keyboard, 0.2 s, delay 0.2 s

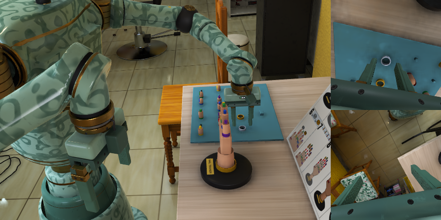R -145 419 464, 0 100 0, 36 0 93, 110. L 186 675 980, 1 100 -1, -100 1 10, 41. Base. Camera 1463, -6 52 85, 99 11 0

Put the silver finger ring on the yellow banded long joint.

L> f1 s1
